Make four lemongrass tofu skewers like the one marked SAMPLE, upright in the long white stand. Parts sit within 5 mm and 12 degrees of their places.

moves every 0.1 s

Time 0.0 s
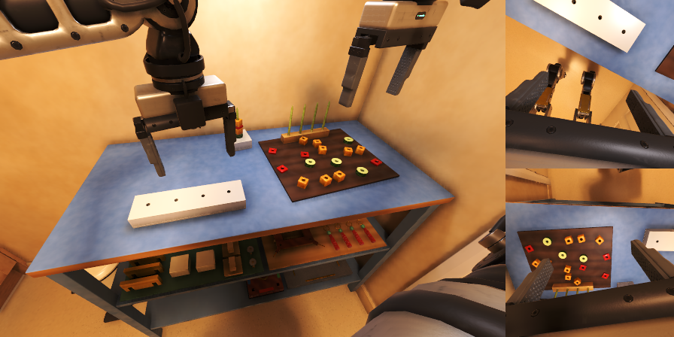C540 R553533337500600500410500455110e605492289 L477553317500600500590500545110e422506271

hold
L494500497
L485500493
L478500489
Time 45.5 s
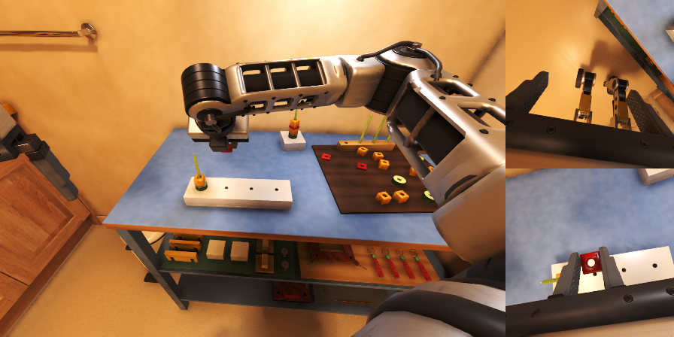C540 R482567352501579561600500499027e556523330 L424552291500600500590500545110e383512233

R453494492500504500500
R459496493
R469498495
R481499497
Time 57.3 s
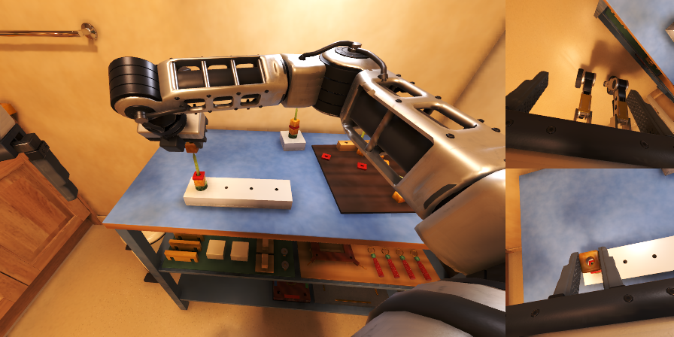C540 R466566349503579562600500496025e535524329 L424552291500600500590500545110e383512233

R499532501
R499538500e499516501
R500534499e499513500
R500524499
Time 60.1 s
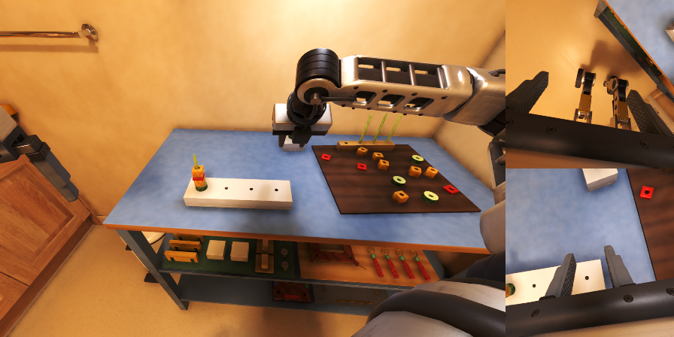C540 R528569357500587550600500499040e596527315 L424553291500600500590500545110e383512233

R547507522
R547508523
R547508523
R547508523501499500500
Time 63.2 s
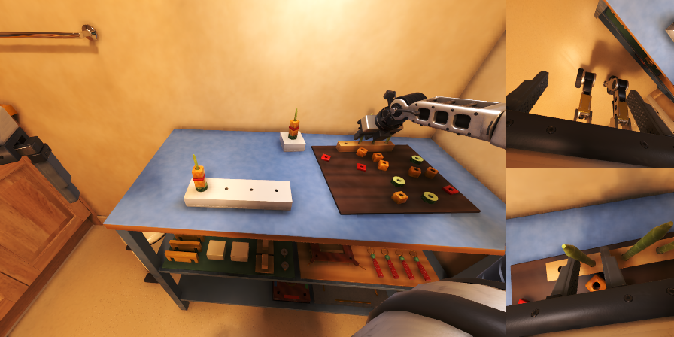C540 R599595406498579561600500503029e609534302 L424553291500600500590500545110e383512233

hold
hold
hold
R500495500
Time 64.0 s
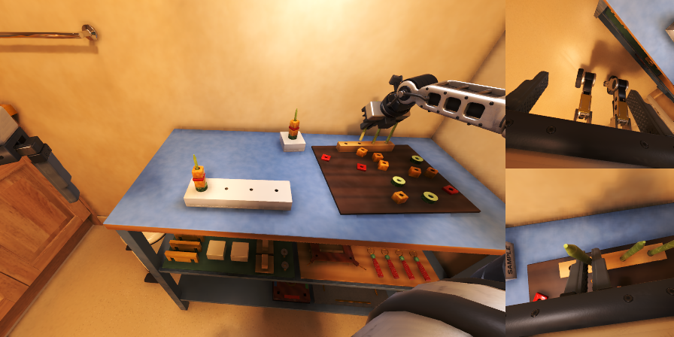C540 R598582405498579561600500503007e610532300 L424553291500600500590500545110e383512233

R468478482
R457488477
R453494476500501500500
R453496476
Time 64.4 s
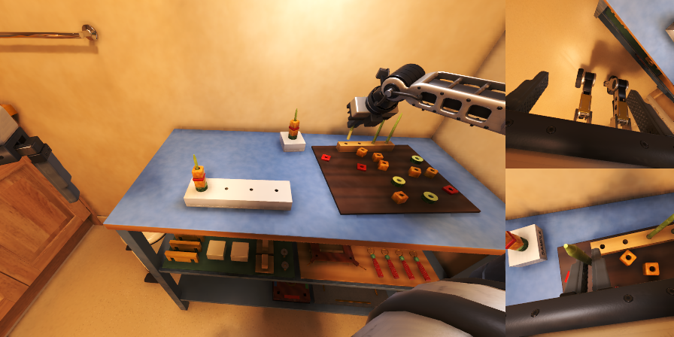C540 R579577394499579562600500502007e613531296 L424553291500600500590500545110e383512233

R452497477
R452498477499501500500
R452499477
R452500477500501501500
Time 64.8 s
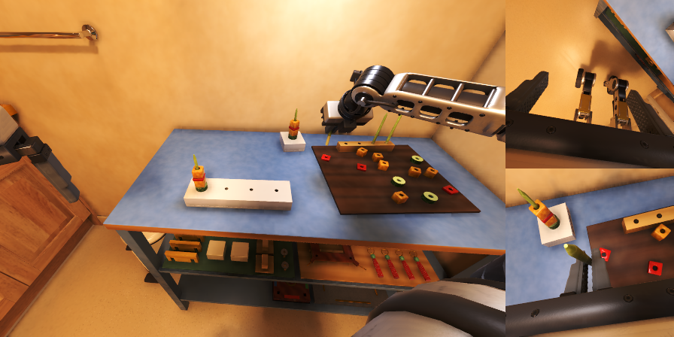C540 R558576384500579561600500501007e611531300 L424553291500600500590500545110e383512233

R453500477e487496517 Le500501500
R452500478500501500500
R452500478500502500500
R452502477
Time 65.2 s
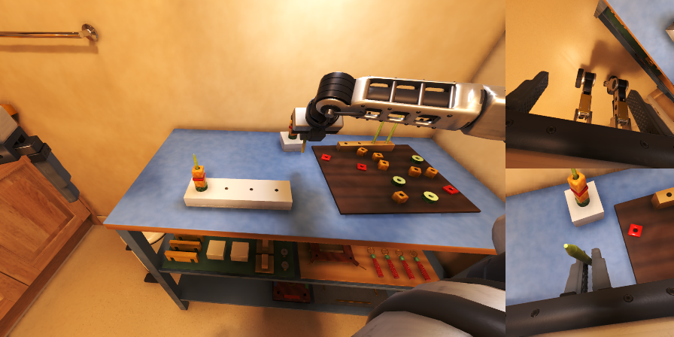C540 R536576373501579562600500498007e603530309 L424553291500600500590500545110e383513233

R452502477
R452503478499501500500
R452503478e462496526
R452503478500501500500
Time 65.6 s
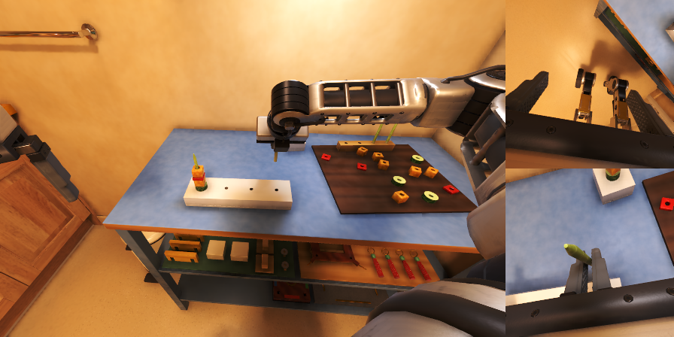C540 R515576363502579561600500497007e588528320 L424553291500600500590500545110e383512233

R453504477
R453506478500501501500
R453507478
R455509479
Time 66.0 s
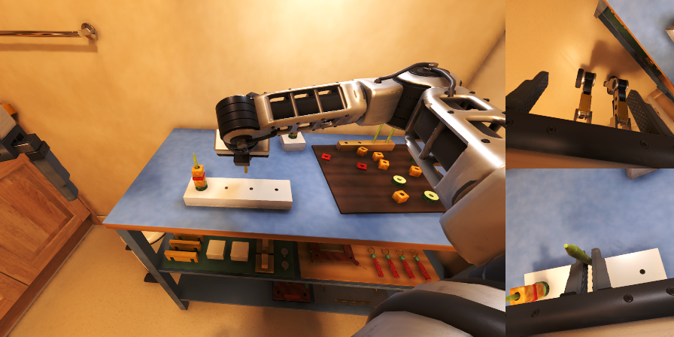C540 R494579353502579561600500496007e567530329 L424552291500600500590500545110e383512233

R460511481
R471513486
R484515493500500500500e481504501
R494512498
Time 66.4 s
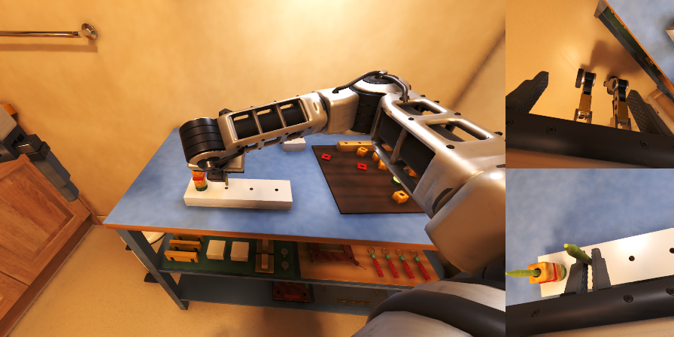C540 R483585348503579561600500496007e552533331 L424553291500600500590500545110e383512233

R498505499
hold
hold
hold
R500502500
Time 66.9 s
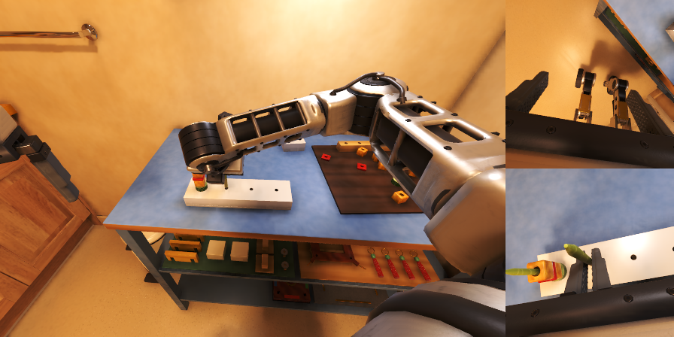C540 R483586348502579561600500496007e551533331 L424553291500600500590500545110e383512233

R500504500
R500506500
R500506500
hold
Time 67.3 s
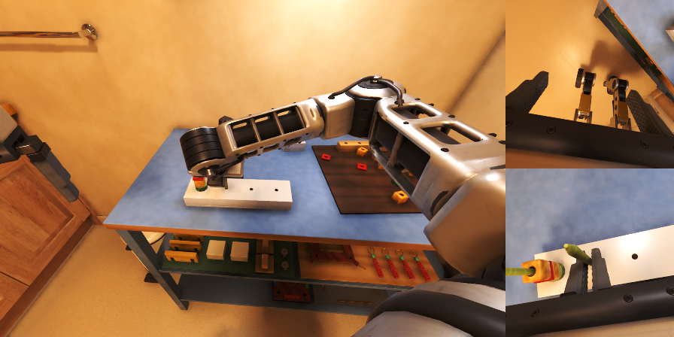C540 R483588348502579561600500496007e551534331 L424553291500600500590500545110e383512233

hold
hold
R500507500
R501515500
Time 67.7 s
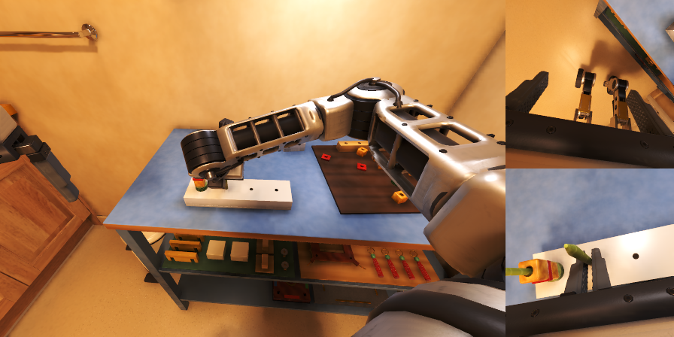C540 R483590348502579561600500496007e551535331 L424553291500600500590500545110e383512233

R501516500
R500513500
R500508500
hold
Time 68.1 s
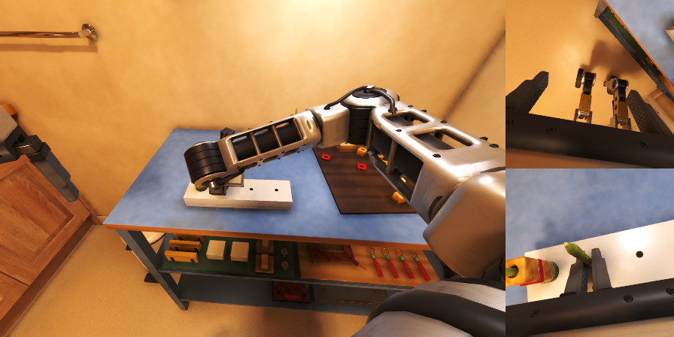C540 R483595348502579561600501496008e551538331 L424553291500600500590500545110e383512233

hold
R501501500500500499538
hold
hold
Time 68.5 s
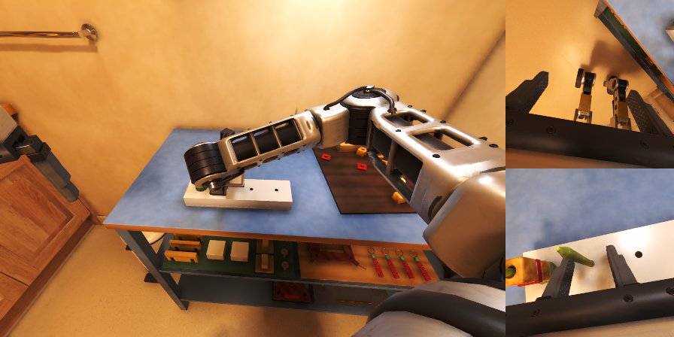C540 R483595348503579561600500496046e551538331 L424553291500600500590500545110e383512233

hold
R499496494
R499491484
R506487478
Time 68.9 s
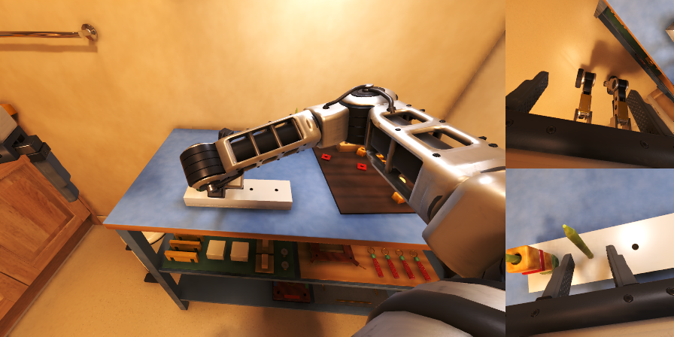C540 R483592343503579561600500496046e550538331 L424553291500600500590500545110e383512233

R519484477501500500500
R533485487
R544490503502500500500
R548496516503501500500e553492491
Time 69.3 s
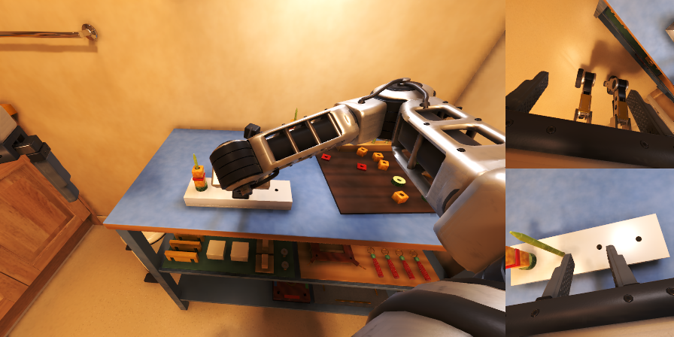C540 R499587341502577564600500496046e562535330 L424553291500600500590500545110e383513233

R548499522503501500500e556491486
R547499524502500500500
R547499524502500499500
R547498523
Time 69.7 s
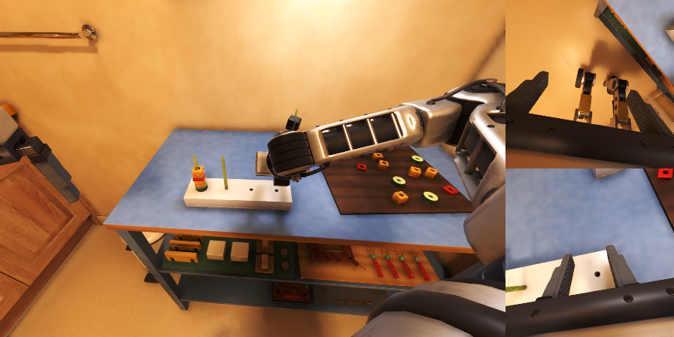C540 R520587351503575566600500496046e587533321 L424553291500600500590500545110e383513233

R548497521
R549496518
R550496514501500500500
R552497509
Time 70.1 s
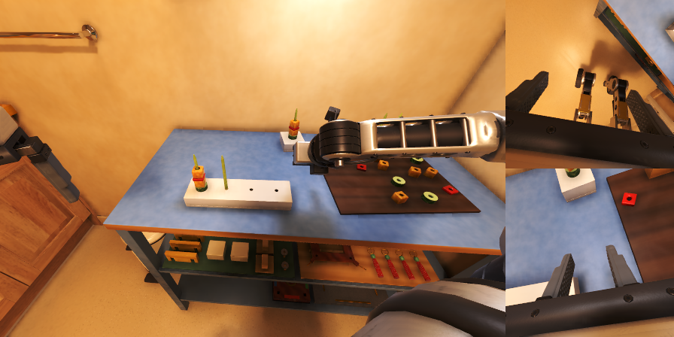C540 R542586359503574567600500496046e607532305 L424553291500600500590500545110e383513233

R552498505
R552499502
R553500499e522501449
R553499497499500500500e518503448
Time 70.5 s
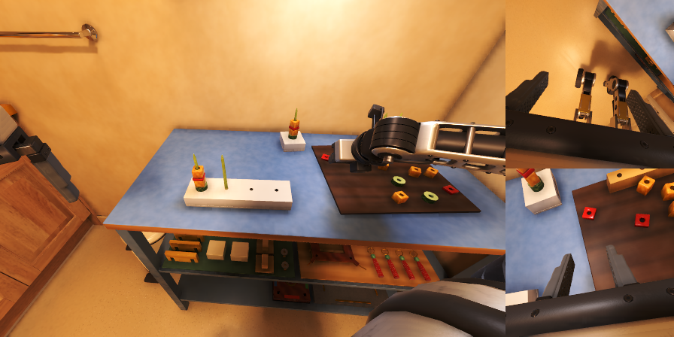C540 R566585359503575567600500496046e620532282 L424553291500600500590500545110e383512233

R552498496498500500500e513504452
R552498496498501500500
R552499497498501500500
R552500499497500500500
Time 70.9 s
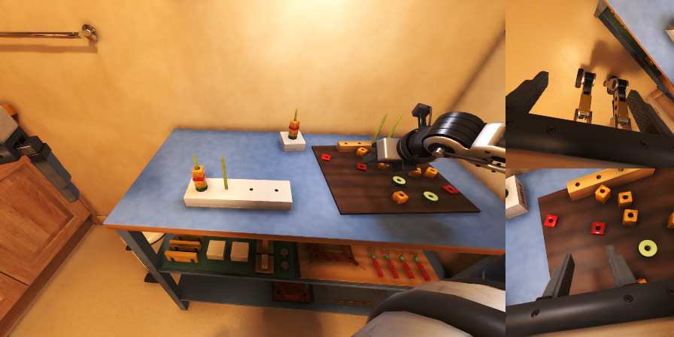C540 R589584358503577564600501495046e624533263 L424553291500600500590500545110e383513233

R552503501497500500500
R549511504498500499500e501498488
R544519507498500499500e499503497
R533523506e500501503
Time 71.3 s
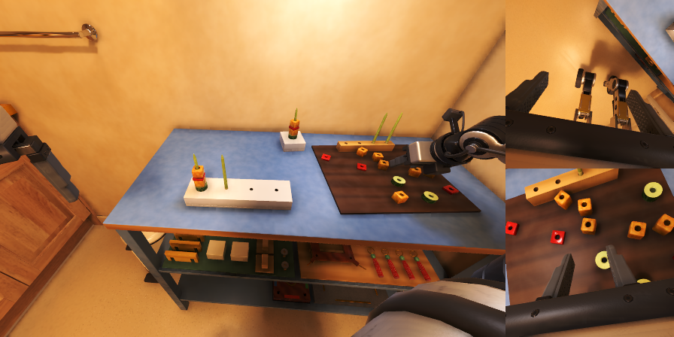C540 R609590360503579561600500495046e624532257 L424553291500600500590500545110e383513233

R518523504e501499506
R507518501e501500505
Re499502501
hold
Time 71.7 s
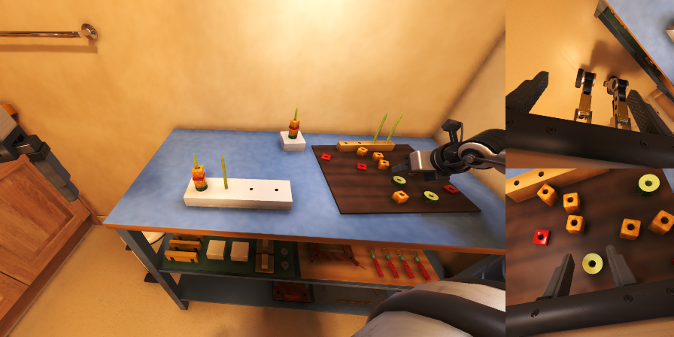C540 R613596360503579561600500495046e624532259 L424553291500600500590500545110e383512233

R499500500
hold
R500505501500500500495
R500513500
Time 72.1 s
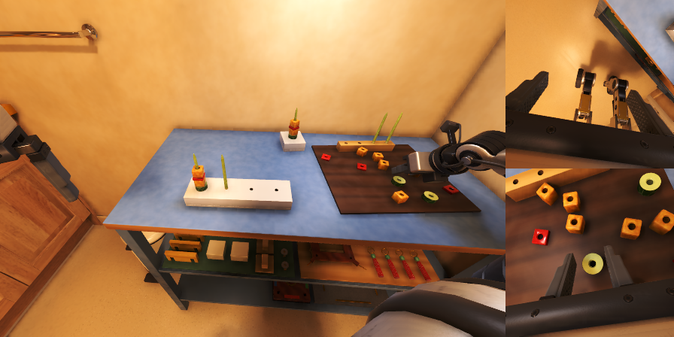C540 R612597361503579562600500495041e624532259 L424553291500600500590500545110e383512233

R500518500
R500518500
R500513500
R500506500
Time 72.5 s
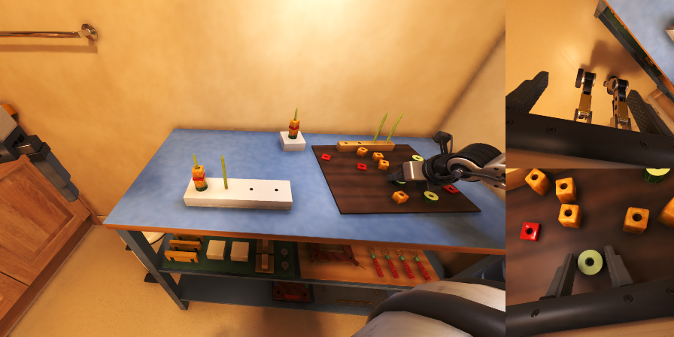C540 R612604361503579561600500495041e624532262 L424553291500600500590500545110e383512233

hold
hold
R500500500500500500497
R500500500500500500496
hold
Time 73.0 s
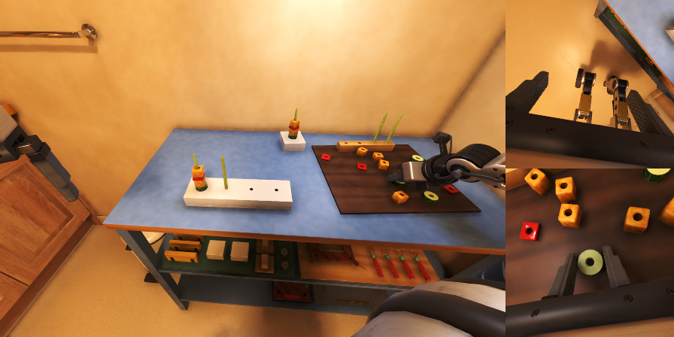C540 R612604361503579561600500495037e624532262 L424553291500600500590500545110e383512233

R500500500500500500497
hold
hold
R499498500
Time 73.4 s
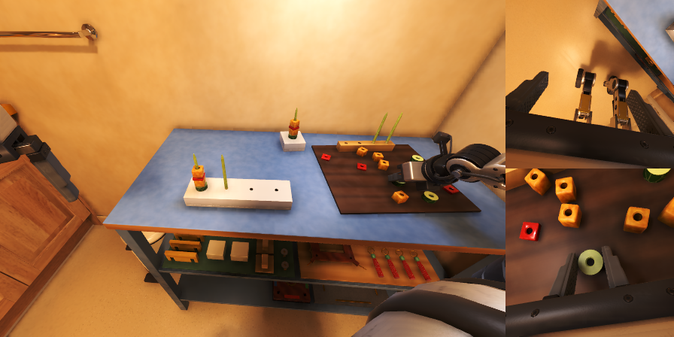C540 R612604361503579561600500495034e624532262 L424553291500600500590500545110e383512233

R496489499500500500497
R489479499500500500496
R476473498500500500509
R464471498
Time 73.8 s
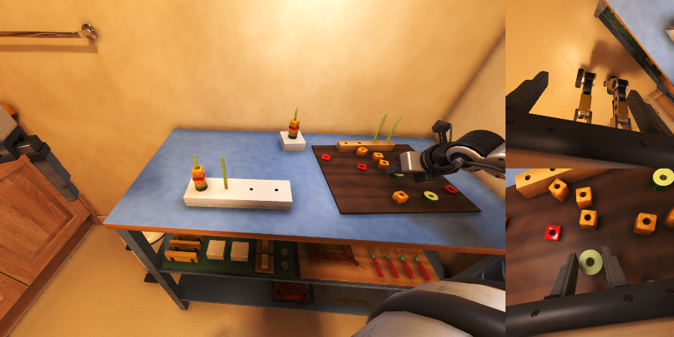C540 R605595360503579561600500495033e624532260 L424553291500600500590500545110e383512233

R457473498e499504506
R453477498e499504513
R451481498e498502520
R451483498e497501525
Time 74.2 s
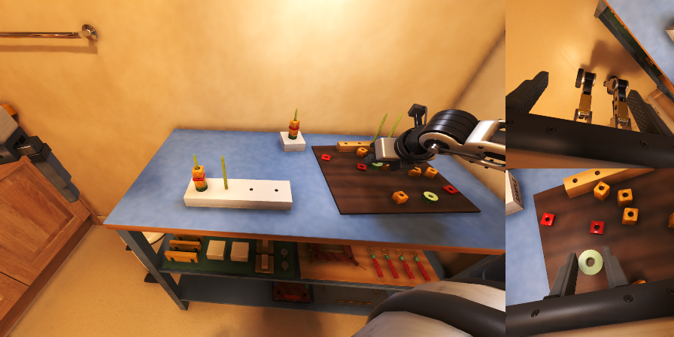C540 R584585359503579561600500495034e624533265 L424553291500600500590500545110e383512233

R450484499e494501532
R449485500
R449487499
R449488498
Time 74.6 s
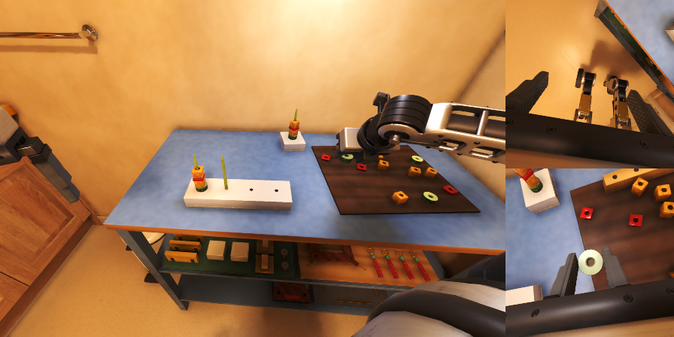C540 R561579358503579561600500495034e620533282 L424553291500600500590500545110e383513233

R449488498
R448488497
R448489496
R449490495
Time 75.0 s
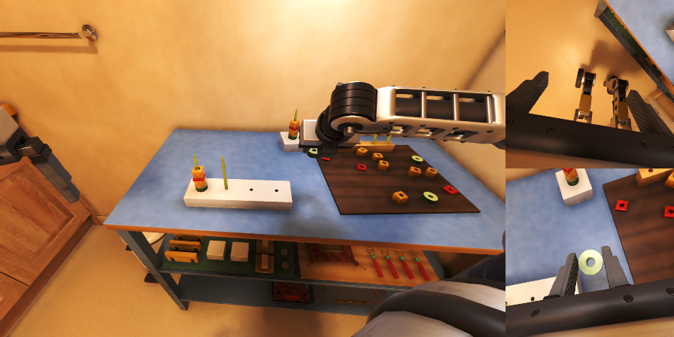C540 R538574356503579561600500495034e608530303 L424553291500600500590500545110e383513233

R449490494
R449491492e456490538
R448492491e453487534
R448492491
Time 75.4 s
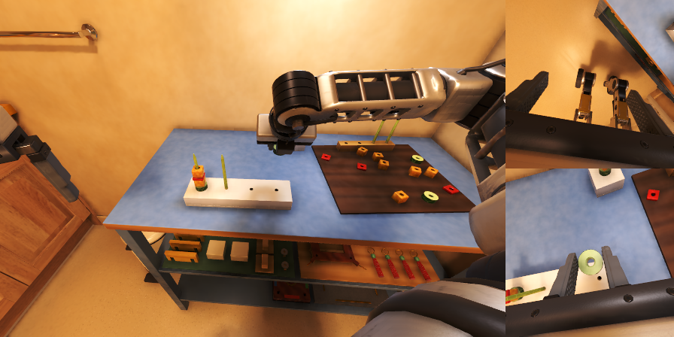C540 R515569353504579561600499495034e588526320 L424553291500600500590500545110e383512233

R448492491500499501500
R449493491
R450495492
R452496494
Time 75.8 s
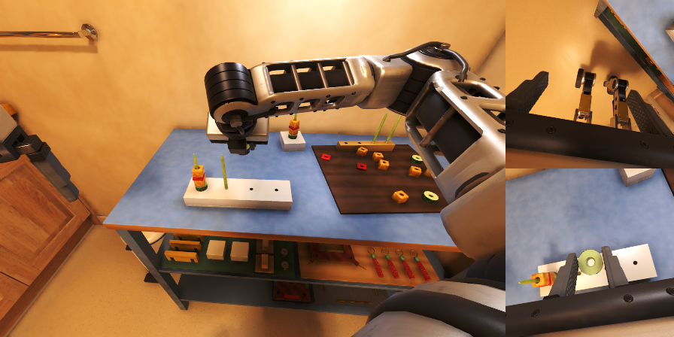C540 R492566349503579561600500495034e565523329 L424553291500600500590500545110e383512233

R462498496
R474499497
R487500498
R496500499
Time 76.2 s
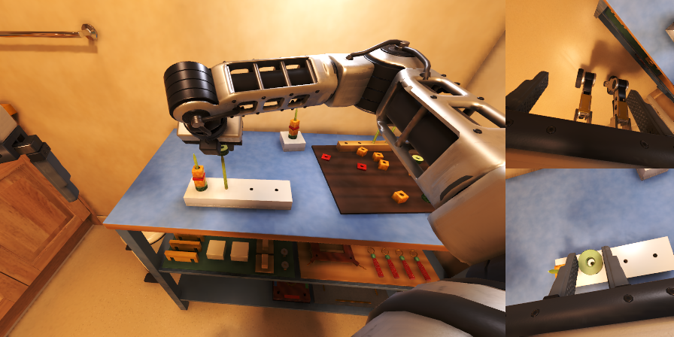C540 R483566348503579561600500496034e552523330 L424553291500600500590500545110e383512233

hold
hold
R500506501
R499515501
R500525501e499509501
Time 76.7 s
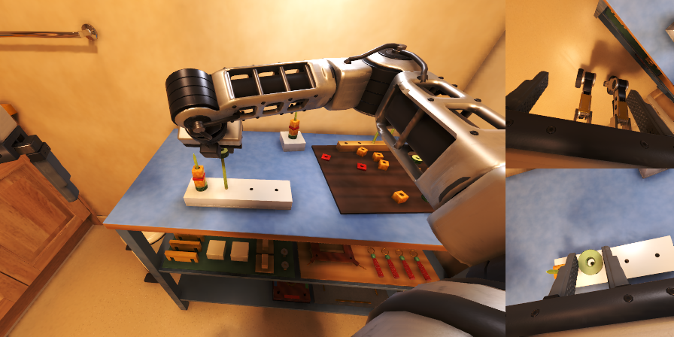C540 R482569348502579561600501496034e552525331 L424553291500600500590500545110e383512233

R500532500e499512501
R500537499e499517501
R500539500e497518501
R500537500
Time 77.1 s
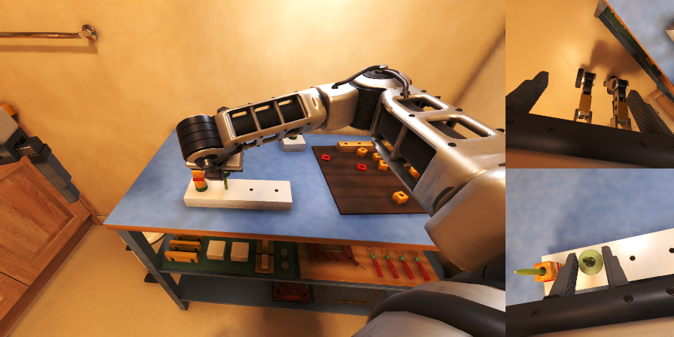C540 R483585348502579562600500496034e551531331 L424553291500600500590500545110e383512233

R500534499
R500525499
R501517500
R500508500
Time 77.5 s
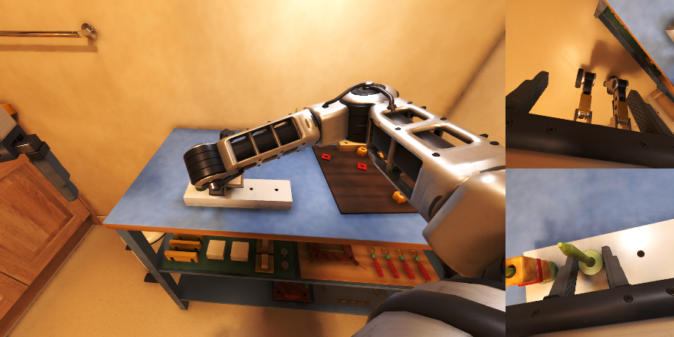C540 R483596348502579561600500496034e550537331 L424553291500600500590500545110e383512233

R500502500
R500499500500500499500
hold
hold
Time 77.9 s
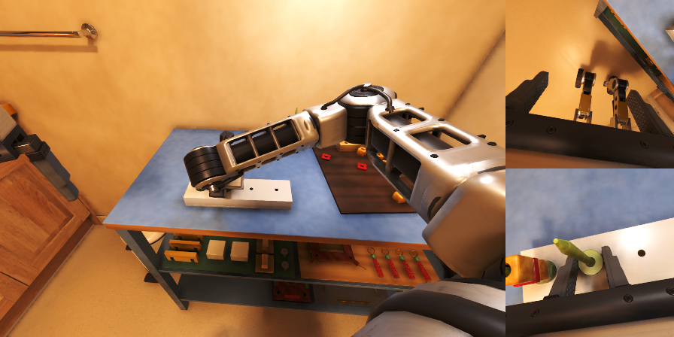C540 R483597348503579561600500496034e550537331 L424553291500600500590500545110e383512233

R500500500500500500513
hold
hold
hold
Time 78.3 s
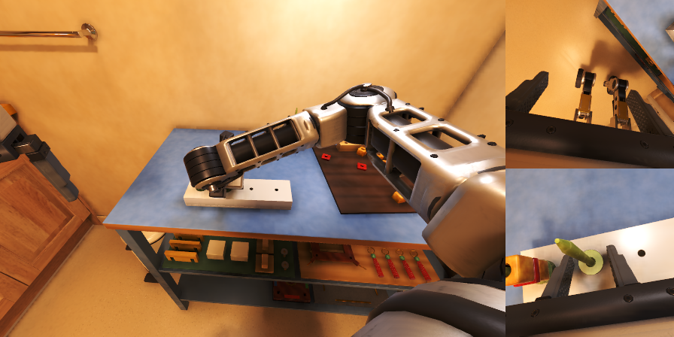C540 R483597348503579561600500496047e550537331 L424553291500600500590500545110e383512233

R500499498
R500495489
R501490479
R513488474502500500500
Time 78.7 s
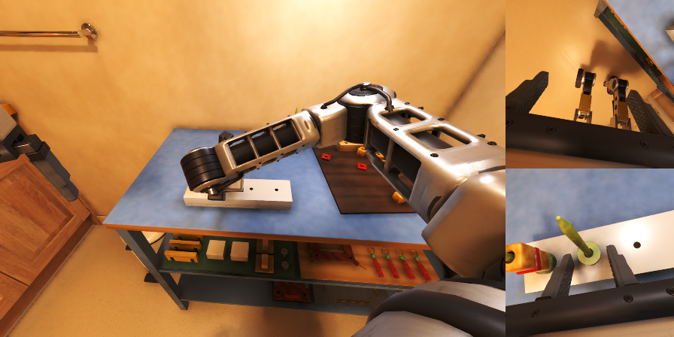C540 R483594343503579561600500496047e549537331 L424553291500600500590500545110e383512233

R528489476503499500500
R540495492504498500500
R547502509506497500500e550495494
R548506521506496500500e557495488
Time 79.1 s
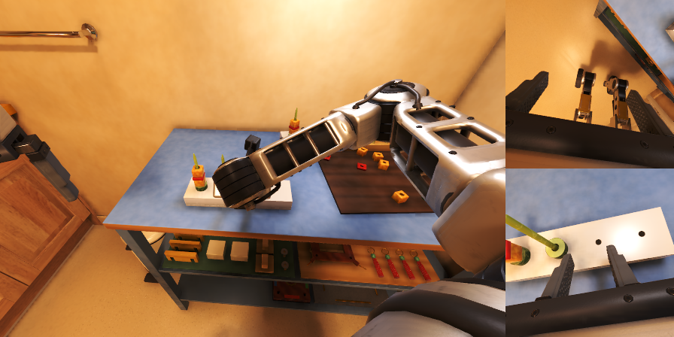C540 R499592339500574567600500499047e564535330 L424553291500600500590500545110e383512233

R546506527505495500500e559494482
R544505529504495499500
R544503529503496500500
R546502526502496500500
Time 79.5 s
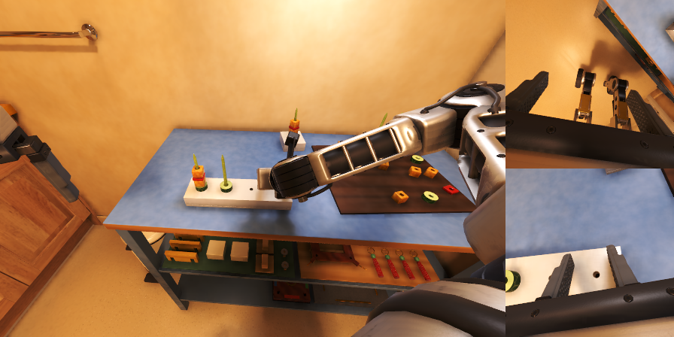C540 R519595352495570571600500506047e590534319 L424553291500600500590500545110e383512233

R547501523501495500500
R549501516500494500500
R551501508500494500500
R552501498500495500500
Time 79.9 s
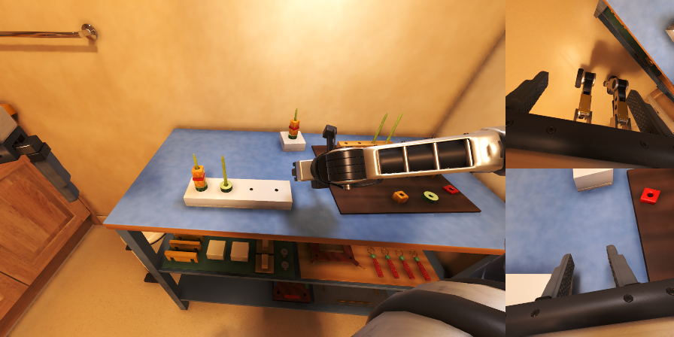C540 R541595359489570571599500515047e612533298 L424553291500600500590500545110e383512233

R551501490499495500500
R550499484498495499500
R549498479497496499500e517498436
R548497477496496499500
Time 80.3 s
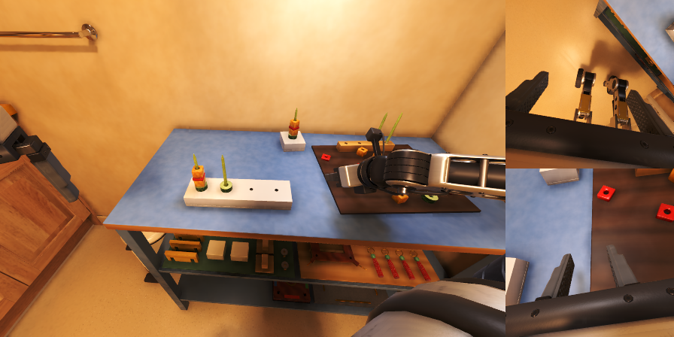C540 R563595352485572568598500522047e623533270 L424553291500600500590500545110e383512233

R548497477495496499500
R550497479494496498500
R550497483495496498500
R549499491496497498500e494466486
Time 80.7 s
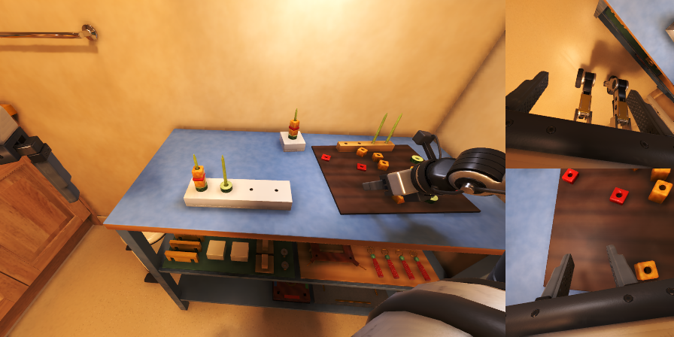C540 R585594343482577561596500528047e624520251 L424553291500600500590500545110e383513233

R548502498497498499500e496479493
R538506502
R525508502
R511506502
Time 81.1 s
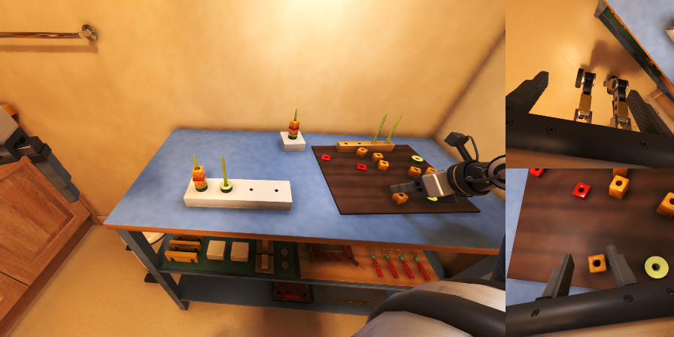C540 R602596343482579559596500529047e623516249 L424553291500600500590500545110e383513233

hold
hold
hold
hold
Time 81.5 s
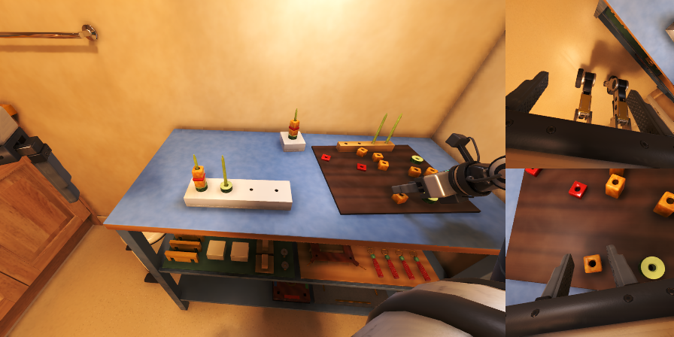C540 R603596344482579559596500529047e623517250 L424553291500600500590500545110e383513233

R501508500499502499487
R501516500499505499500
R500518500
R499515500
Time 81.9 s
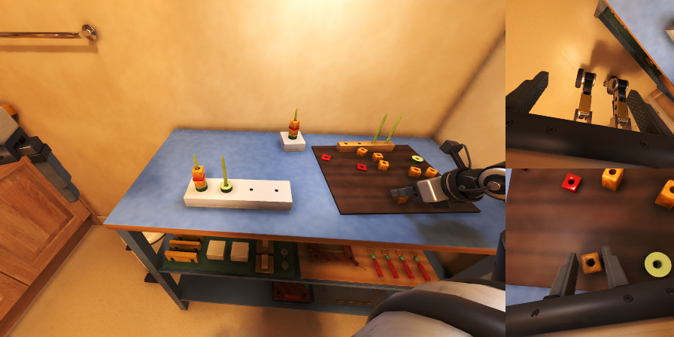C540 R603602344485579559597500525034e623516254 L424553291500600500590500545110e383513233

R500509500
hold
hold
hold
R500499500500500500497
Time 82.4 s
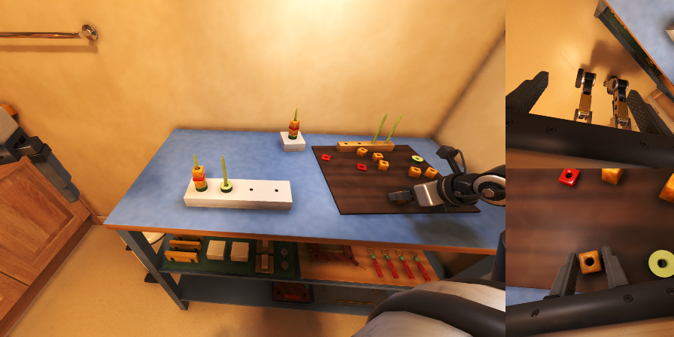C540 R603604344485579559597500525034e623517255 L424553291500600500590500545110e383513233

R500500500500500500496
hold
R500500500500500500497
hold
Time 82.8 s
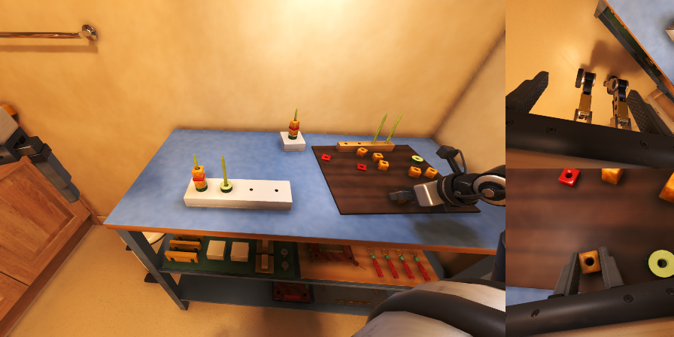C540 R603604344485579559597500525027e623517255 L424553291500600500590500545110e383513233

R500500500500500500497
hold
hold
R496495500
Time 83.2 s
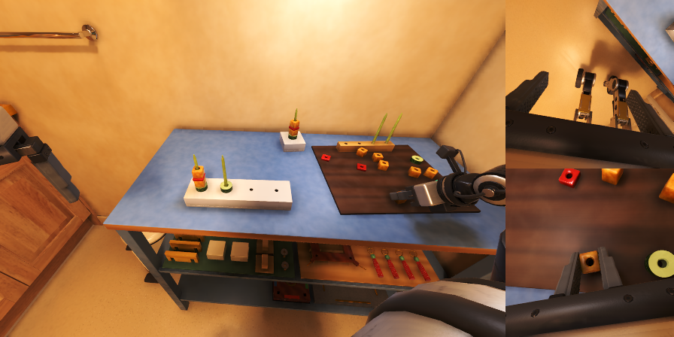C540 R603604344485579559597500525024e623517255 L424553291500600500590500545110e383513233

R489487500
R477480501
R464477503500501500500
R456477505500502500500
